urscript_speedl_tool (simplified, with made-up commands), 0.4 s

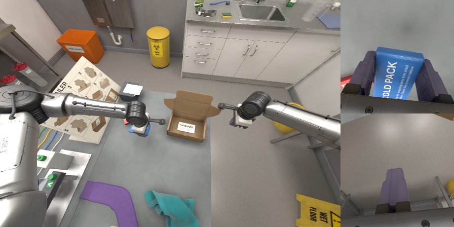R 321 542 248, 0 100 0, 24 0 97, 0. L -136 581 232, -1 100 0, -20 0 -98, 58. Base. Camera 694, 0 87 49, 100 0 0

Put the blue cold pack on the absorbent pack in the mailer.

right: speedl(in_tool([0.000, 0.000, 0.000, 0.00, 0.00, 0.00]), a=5)
right: rq_move(255)
left: speedl(in_tool([0.266, -0.092, 0.005, 0.00, -0.01, 0.02]), a=5)
left: rq_move(109)
set_base([0.000, 0.000, 0.000])
